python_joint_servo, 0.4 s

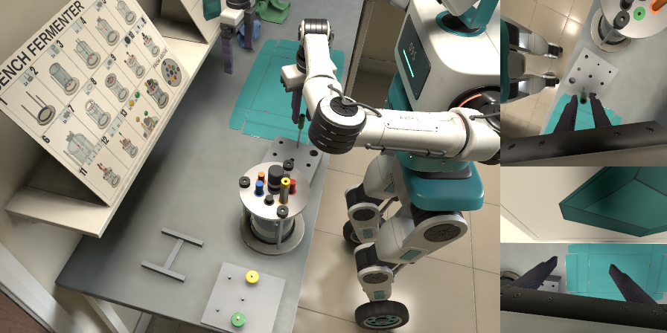R joints 103 37 -97 76 -80 94 -119, 550 -240 232, 0 0 -100, -39 -92 0, 128. L joints 99 9 -92 100 -82 88 19, 370 -30 187, 0 0 -100, 95 31 0, 30. Torso joints 384. Base. Camera 501 791 973, 1 -63 -77, -100 -2 0
right.servo_j([1.803, 0.644, -1.686, 1.320, -1.396, 1.638, -2.069])
right.gripper.move(0.128)
left.servo_j([1.728, 0.154, -1.611, 1.752, -1.424, 1.531, 0.332])
left.gripper.move(0.030)
torso.move(0.384)
base.move(0.000, 0.000, 0.000)

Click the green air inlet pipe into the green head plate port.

left.servo_j([1.727, 0.153, -1.612, 1.752, -1.426, 1.530, 0.331])
left.gripper.move(0.007)
